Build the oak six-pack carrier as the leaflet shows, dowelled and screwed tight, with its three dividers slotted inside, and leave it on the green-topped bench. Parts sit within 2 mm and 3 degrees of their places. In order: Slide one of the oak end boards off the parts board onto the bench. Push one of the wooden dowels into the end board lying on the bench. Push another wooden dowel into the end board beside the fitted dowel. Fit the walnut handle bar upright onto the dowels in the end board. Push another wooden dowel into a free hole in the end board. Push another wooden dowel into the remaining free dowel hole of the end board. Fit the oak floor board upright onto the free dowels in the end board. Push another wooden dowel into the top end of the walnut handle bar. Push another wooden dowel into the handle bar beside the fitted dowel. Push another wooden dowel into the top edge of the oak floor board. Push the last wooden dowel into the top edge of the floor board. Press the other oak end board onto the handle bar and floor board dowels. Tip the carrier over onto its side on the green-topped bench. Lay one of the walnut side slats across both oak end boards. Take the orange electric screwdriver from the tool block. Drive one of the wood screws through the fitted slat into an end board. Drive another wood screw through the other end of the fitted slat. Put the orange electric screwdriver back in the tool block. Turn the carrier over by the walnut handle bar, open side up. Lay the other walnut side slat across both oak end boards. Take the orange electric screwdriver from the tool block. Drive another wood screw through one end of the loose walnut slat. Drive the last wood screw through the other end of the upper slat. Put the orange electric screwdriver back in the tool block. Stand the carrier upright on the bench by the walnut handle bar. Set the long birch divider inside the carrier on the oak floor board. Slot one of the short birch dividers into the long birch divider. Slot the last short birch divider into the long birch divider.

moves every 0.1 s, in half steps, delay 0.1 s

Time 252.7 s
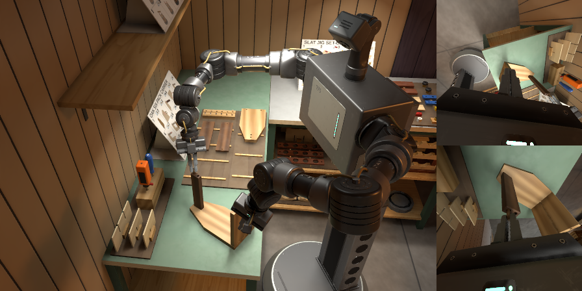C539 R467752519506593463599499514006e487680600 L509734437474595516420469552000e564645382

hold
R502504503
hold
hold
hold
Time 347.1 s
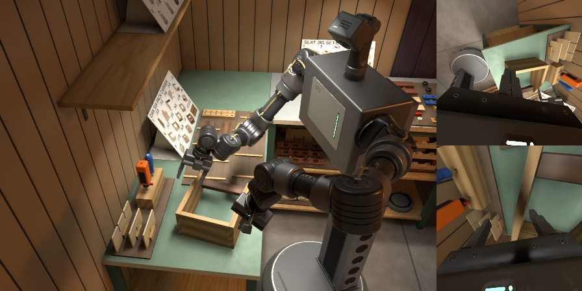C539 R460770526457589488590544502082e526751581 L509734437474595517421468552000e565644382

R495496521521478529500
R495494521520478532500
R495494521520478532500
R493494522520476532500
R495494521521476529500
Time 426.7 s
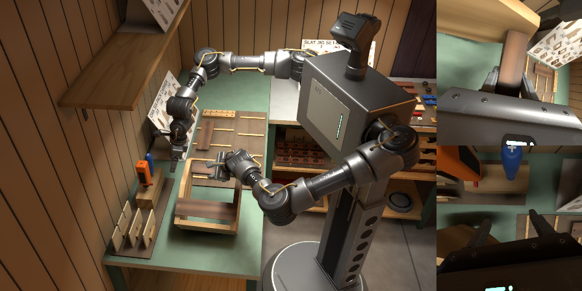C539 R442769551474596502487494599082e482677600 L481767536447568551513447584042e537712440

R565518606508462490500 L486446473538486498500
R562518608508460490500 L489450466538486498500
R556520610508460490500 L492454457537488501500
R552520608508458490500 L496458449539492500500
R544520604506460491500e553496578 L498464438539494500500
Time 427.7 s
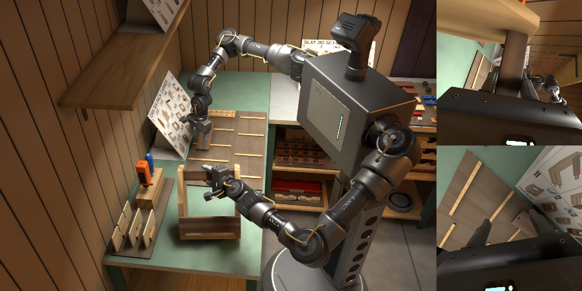C539 R467778604488599499425491566082e509677647 L476748510440523577500404529042e562728408

R526528609504460492500 L501500426532498500500
R523530609504462492500 L502504433527498500500
R523532609503466493500 L502506444523498501500
R518534605503468493500 L502506457516498501522
R517536603502470496500 L501504477508500501500
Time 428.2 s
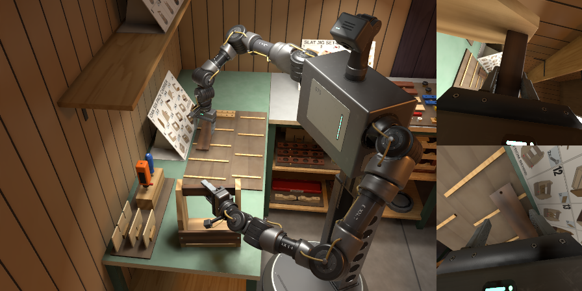C539 R472785627495600499409496541082e517678654 L476748494440503580500400504042e571733404

R511536600502472496500
R509538596502474496500
R503536588501476494500 L503504498
R502530572500482497500 L510502486
R501522550500488497500 L521502471497500500500
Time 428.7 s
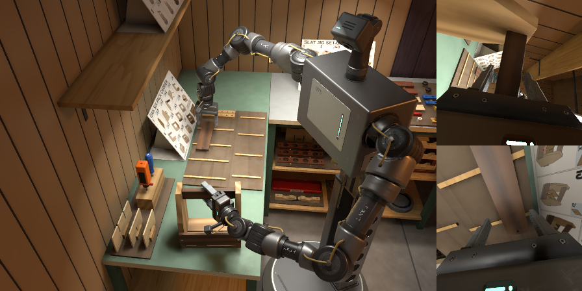C539 R475795653500600499402500518082e520682655 L477748491440500580501400500064e573734403

R502510528 L533498453492498499500
L538492446484498499500
L527484454473500497500
L511478470465500495500e490434451
L498474484458500496500
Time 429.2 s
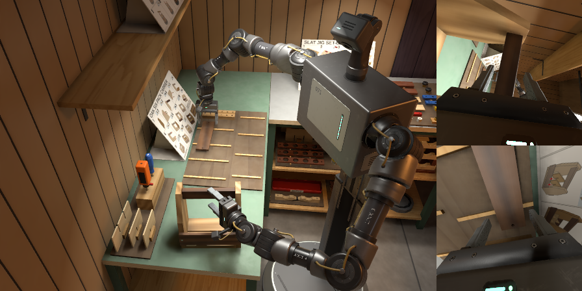C539 R476797657500600500401501514082e519683655 L483747481440511579499401513064e578725391

L496476488457498494500
L496478488455500495500
L498478487457500494500
L498480490457502494500
L498482494457502491500
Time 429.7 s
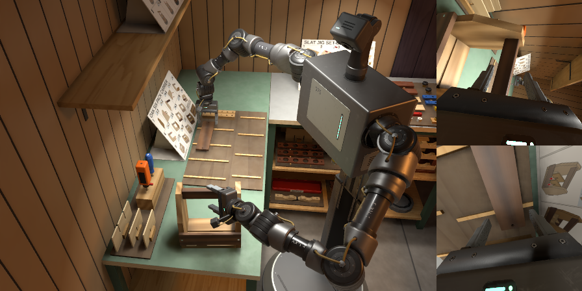C539 R475797658501600500401501514082e519683655 L483741477440540569495412547064e569708386

L497488500457504491500
L500490503457504491500
L502494506456506490500
R500500500 L503496508458508488500
L502500510458510486500
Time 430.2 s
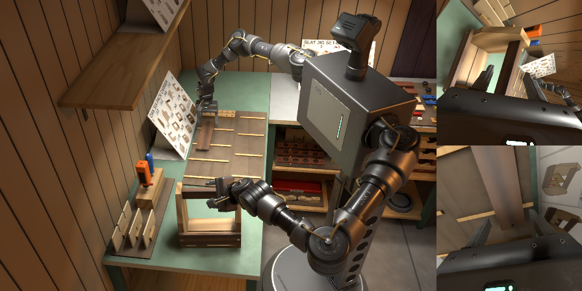C539 R475797658501600500401501514082e519683655 L483739478446566552492434575064e555691392

L502504513458510486500
L503504518458510486500
L504506519458510486500e436430579
L504506519460510484500e439432587
L504506519460510484500
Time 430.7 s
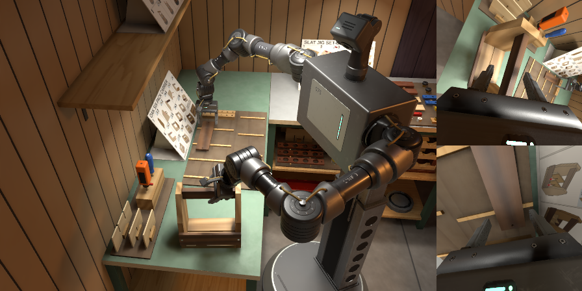C539 R475797658501600500401501514082e519683655 L483740481457584533492461592064e542678405

L505506518460512484500e453438599
L505504518461512486500e458430608
L503502515465510488500e469428602
L502500510471506491500e479442588
L502500506483504493500e491462553
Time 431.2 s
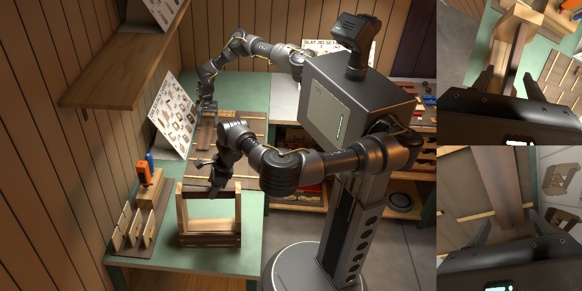C539 R475797658500600500401501514082e519683655 L484741486470595505499495600064e531659432

hold
hold
hold
hold
hold
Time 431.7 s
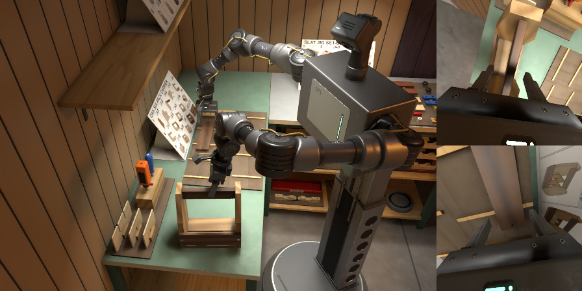C539 R475797657501600500401501514082e519683655 L484741486473596500500500600064e530657435

hold
hold
hold
L500502497
hold
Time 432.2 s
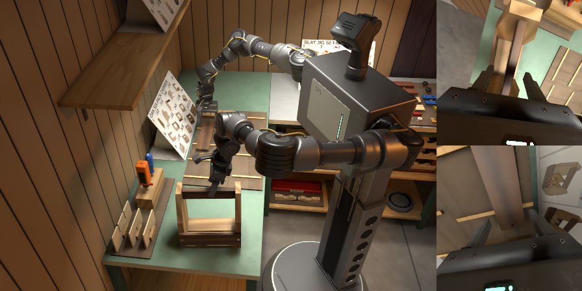C539 R475797658501600500401501514082e519683655 L484741486473596500500500600064e530657435

hold
hold
R500508500 L496508501
R500516500 L493520500
R499526498 L491532501
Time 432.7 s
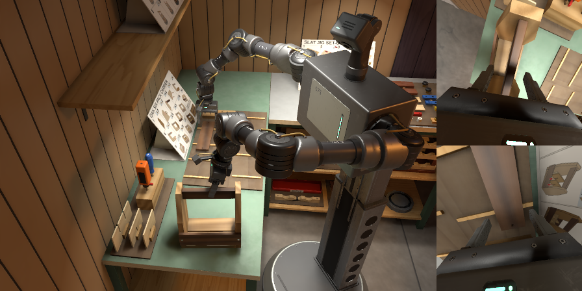C539 R475798658500600500401501514082e518684654 L484742486473596500500500600064e530658436

R499530498501498502500 L488538504
R500528500 L488542504500502503500
R500522500500500503460 L488542504
R500512500498500501460 L491536504
R502506499500500500460 L492528503
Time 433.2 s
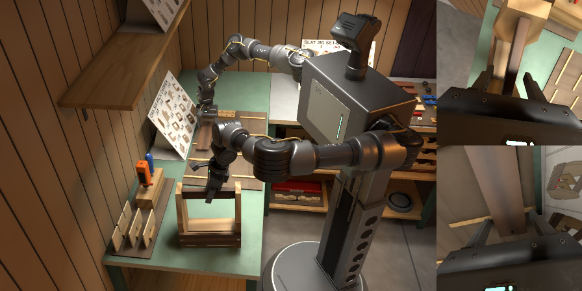C539 R475804658500600500401500514082e517687652 L481752487472596500501500600064e529665438

L496516501
R500500500500500500460
R500500500500500500490
R500500500500500500490 L500498500500500500460
R500500500500500500490 L500498500500500500460
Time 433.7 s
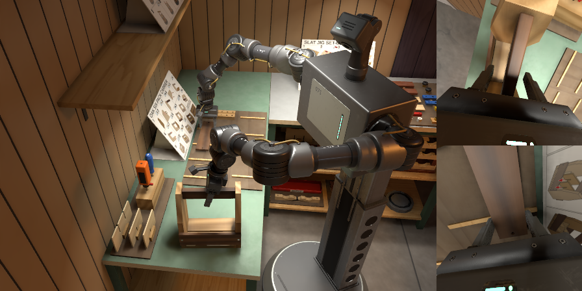C539 R475804658500600500401500513065e516687652 L480754487472596500501500600064e528667438

L500500500500500500460
L500500500500500500460
L500500500500500500468
hold
hold
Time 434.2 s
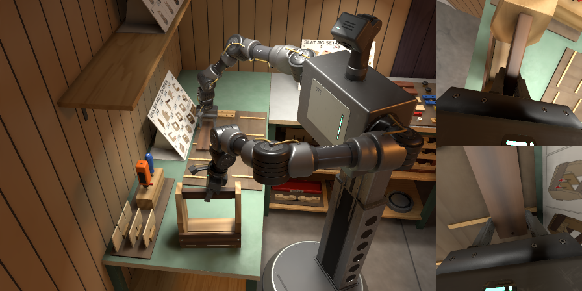C539 R475804658500600500401500513065e516687652 L480754487472596500501500600020e528667438

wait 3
R499500498
hold
hold
R499484498 L501496484507500500500
R499464496500498500500 L501492467517500500500
R501440477500492500500 L500488441529500499500
R503428449500482500500 L499486422539500500500
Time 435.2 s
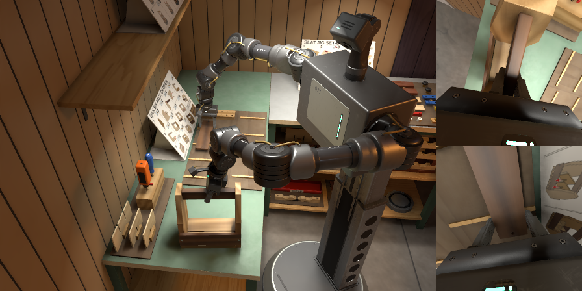C539 R475801658500600500401500512065e518684654 L480754484472596506501495600020e531667428

R504434419500470500500 L500490410545500498500
R505450399500462500500 L499494408546500499500
R505462389500456500500 L499500412543498499500
R504466392500456500500e482484488 L501506418542498500500
R504466392497456500500e472484481 L502512430542494500500
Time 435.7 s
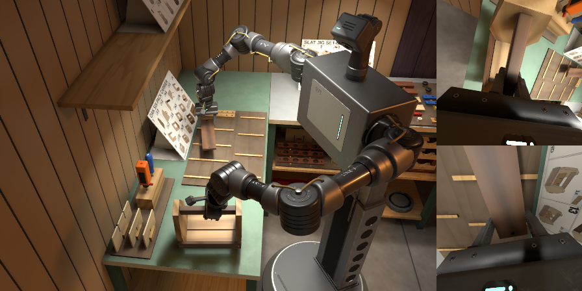C539 R475789639499600501401500488065e520680656 L479752466473589537502462593020e544674402

R506464391499458498500 L503516442542492500500
R508464389499456498500 L508524460542488500500
R506464391500456500500 L510530476544486501500
R504466392499456498500 L514536492544486503500
R503466390499458498500 L517538503541484503500
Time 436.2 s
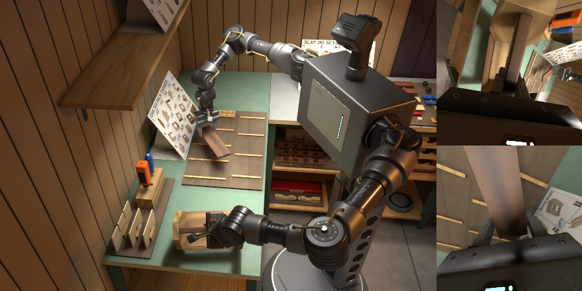C539 R477780613500600500411500453065e512677649 L480757452469572562497434575020e558688388

R504466387499458498500 L521540512540484504500
R503468386500456500500e439480431 L524544517538484505500
R501470384500456500500 L531548523539484507500
R499472384499456498500 L531552527537484508500
R495476379499458498500 L535554532537484508500e554588518
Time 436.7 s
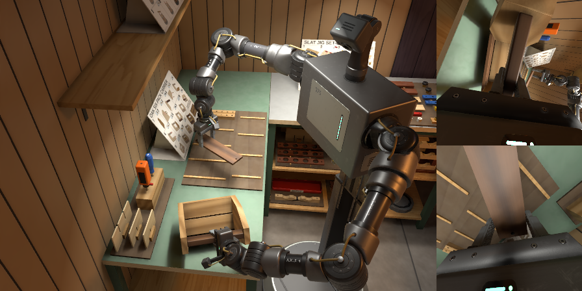C539 R477773586500600500434500425065e498673634 L485767454457547577491413548020e572709384

R494478377499458498500 L533554533536486509500
R493482375498458501500 L531552530536488509500
R490486375498460501500 L528552526534490510500
R490490375500460500500 L523546518531492510500
R487490374499462498500e469490380 L520542515527494508500
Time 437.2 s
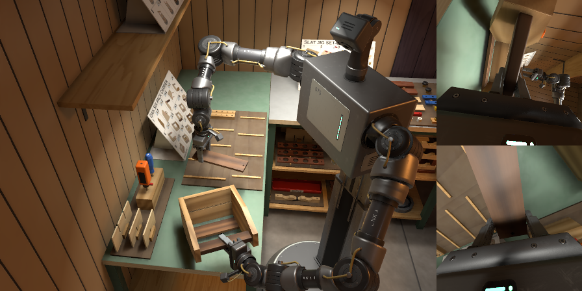C539 R475768556500600500464500407065e485671609 L492781460444518581494402518020e585730391

R486490376499462498500 L515536511522496507500
R484490374498462501500 L511528509516498506500
R486492376498462501500 L507518510510500503500
R487492377498462501500
R487492377500462500500 L501500509500502500500
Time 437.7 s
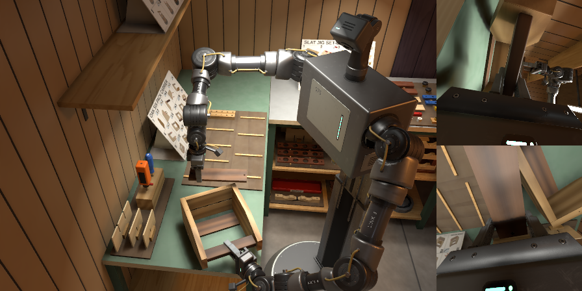C539 R471766522501600500499500400065e480670574 L496789461440500580500400500020e589742401

R486492380500462500500
R488500389498466501500
R488510406498472501500
R493518434498480501500
R493518456500486500500
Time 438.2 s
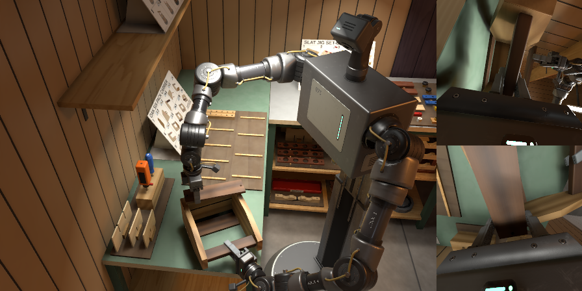C539 R468767496501600500526500404065e485671548 L496789462440500580500400500020e589742401

R496512481500492500500
R498506494
hold
hold
hold
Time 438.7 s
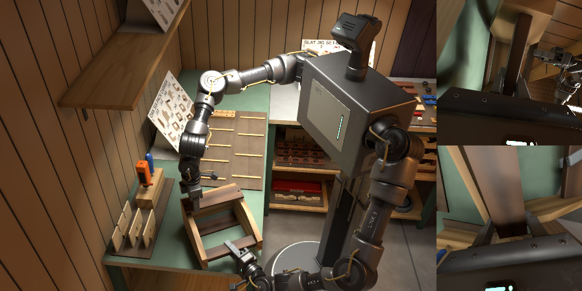C539 R467769492501600500531500405065e486673544 L496789462440500580500400500020e589742401

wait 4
R501498504
hold
hold
hold
L500498507
L501498504
L500498503
hold
L500498500
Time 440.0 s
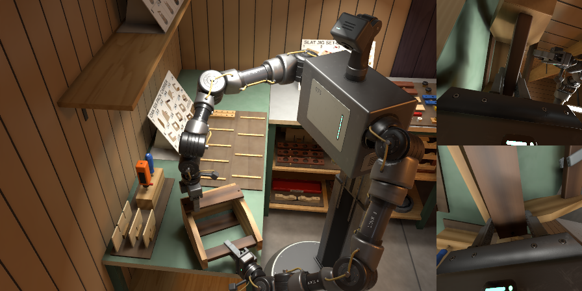C539 R467769492501600500531500405065e486673544 L496789462440500580500400500020e589742401

hold
hold
R503504498503500500500
R505510497
R508516494503496500500
R505516494500492500500
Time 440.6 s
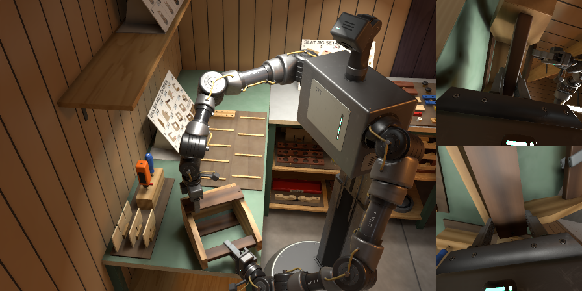C539 R468771492500600501532501405065e487674543 L496789461440500580500400500020e589742401

R505514497500492500500 L501498502
R502510499e503500493
hold
hold
hold
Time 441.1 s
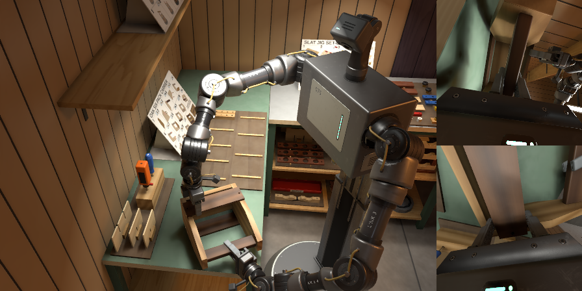C539 R468773491500600501535501406065e487674541 L496789461440500580500400500020e589742401

hold
hold
R501500502500500500514
hold
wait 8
R500492500
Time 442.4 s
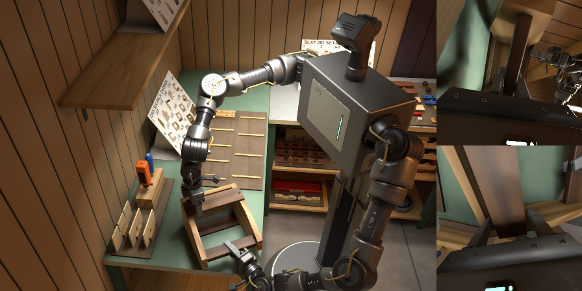C539 R469773491500600501535501406079e487674542 L496789461440500580500400500020e589742401

R500478500
R500464500
R501460502
R500468503498506501484
R496482508498518501500
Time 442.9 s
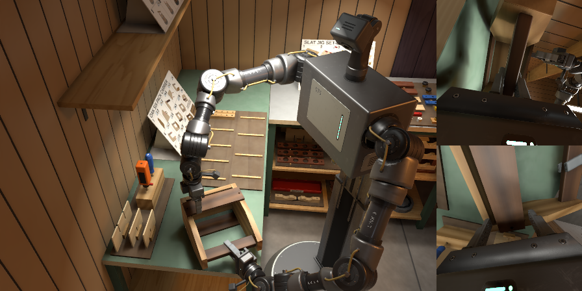C539 R468766491500600501534501406079e487670543 L496789461440500580500400500020e589742401

R490494514497536502500
R482496523494558502500
R476496529491574504500
R474496533491584504500
R473496534489586505500
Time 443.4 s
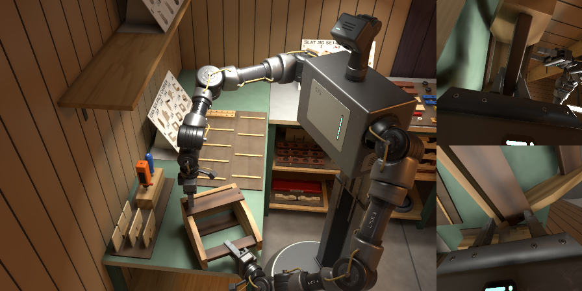C539 R464764496497600496486496401063e483672553 L496789461440500580500400500020e589742401

R471496532489586505500
R471496535489588505500
R473494534491588504500e492508537
R473496534491586504500 Le496496501
R473494534491586504500
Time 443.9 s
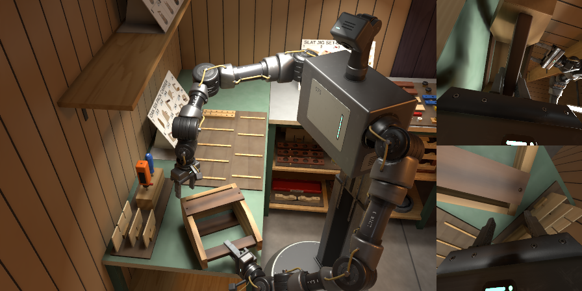C539 R457763504489599493425487435063e481675564 L496789461440500580500400500020e588741402

R474498536489588505500
R471494535489588505500e496496525
R472496537491586504500e498486518
R471494535491586504500e498486511
R471494535489584505500e497490510
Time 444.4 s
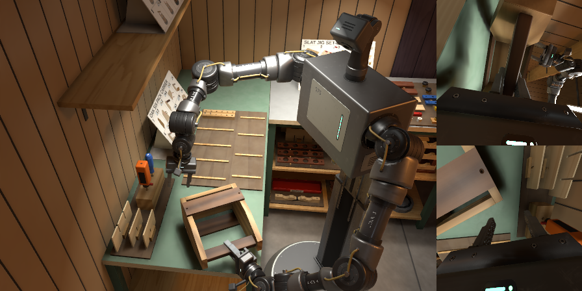C539 R450762513481598496402481503063e480675570 L496789462440500580500400500020e588742401

R470498534489584505500e499500513
R467496533487580506500e498506511
R466502531486578505500e499512508
R464500528486576505500e501494509
R462502527485572506500e500494507
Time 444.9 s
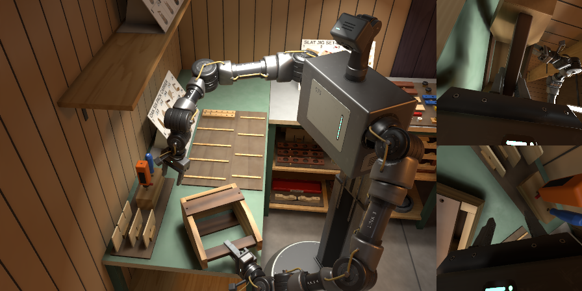C539 R443762520477597501422481560063e480676572 L496789461440500580500400500020e589742401

R464502525485568506500
R461504525485566506500
R460504523485564506500
R459506522483562507500
R459506522484560509500
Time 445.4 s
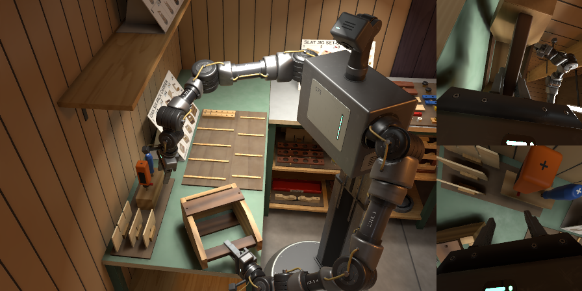C539 R432764526473596503473489596063e480679573 L496789461440500580500400500020e588742401

R458506520484560509500
R462504519486554508500
R470502514487542506500
R483502510493526505500
R492502506497512502500
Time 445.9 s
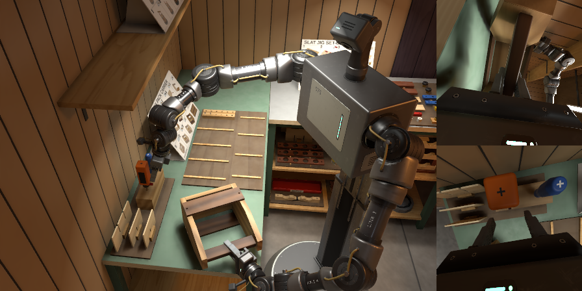C539 R424765530469595504512500599063e481682573 L496789461440500580500400500020e588742401

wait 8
R502498499
hold
hold
R491502501
R481506504
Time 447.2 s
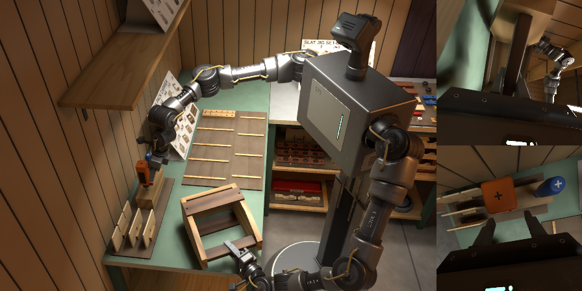C539 R424765530469595504514500599063e481682573 L496789461440500580500400500020e588742401

R471510504
R466512504
R465512505
R465512505
R468512503
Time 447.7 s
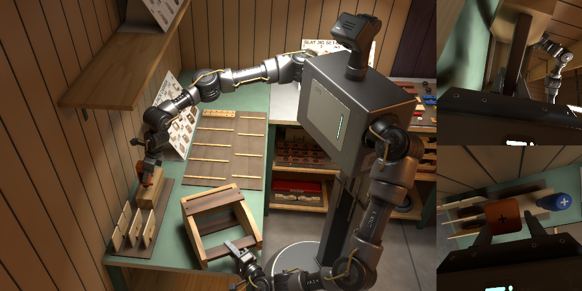C539 R416768531469595504514500599063e481684567 L496789461440500580500400500020e588742401

R474510501
R486506500
R494500502
hold
R500498503501500502460
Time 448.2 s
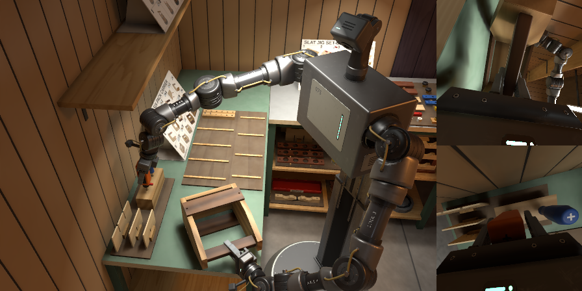C539 R412769531469595504514500599063e483686558 L496789461440500580500400500020e588742401

R500500500500500500460
R500500500500500500460
R500498500500500500460
R501498502500500500460
R502498499498500501490
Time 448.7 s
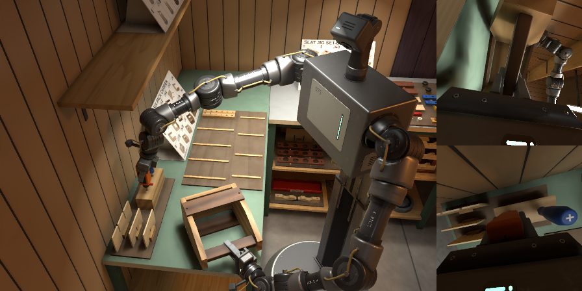C539 R412770531469595505514500599042e483686558 L496789461440500580500400500020e588742401

R502498499498500501490
R502498499498500501490
hold
hold
hold
hold
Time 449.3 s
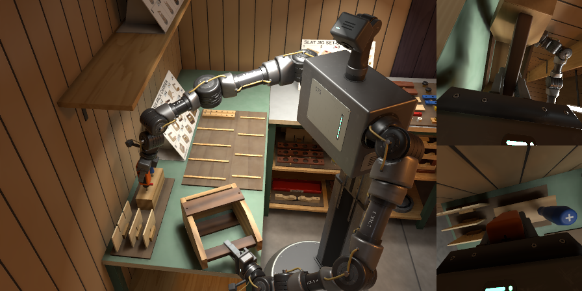C539 R412770531468595505514500599042e483686559 L496789461440500580500400500020e588742401

R500482500
R500464500
R500440500
R502430499500500500500
R502422499
R507424500
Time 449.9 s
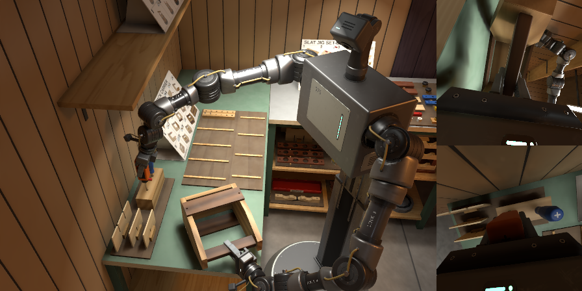C539 R412759531468595505514500599042e481678562 L496789461440500580500400500020e588742401

R533434506
R565444516500496500500e490464593 Le496498498
R593456525500494500500e495464611
R610464535499494498500e500458608
R611476554499494498500e508448609
